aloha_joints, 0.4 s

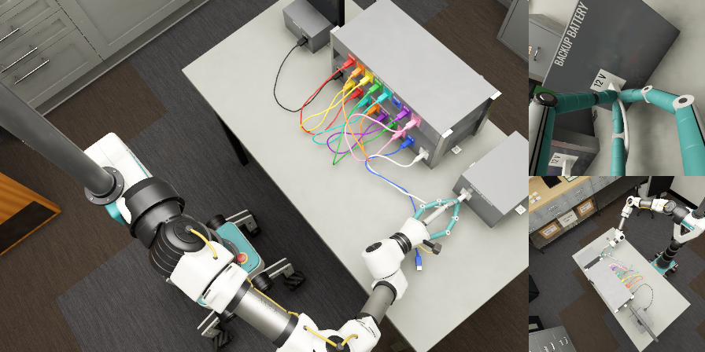R joints 47 74 -90 87 -65 -32 -28, 670 -459 48, 97 -1 -26, -26 0 -97, 2, tips 0 -5 197, 6 7 198, -6 6 197. Torso joints 394. Base. Camera 144 -611 1428, 11 38 -92, 79 -60 -15
[0.826, 1.283, -1.564, 1.522, -1.136, -0.550, -0.496, 0.01, 0.000, -0.005, 0.197, 0.006, 0.007, 0.198, -0.006, 0.006, 0.197, 0.394, 0.000, 0.000, 0.000]

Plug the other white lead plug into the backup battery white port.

[0.808, 1.296, -1.559, 1.539, -1.153, -0.575, -0.483, 0.01, 0.000, -0.013, 0.199, 0.009, 0.006, 0.198, -0.009, 0.006, 0.198, 0.394, 0.000, 0.000, 0.001]
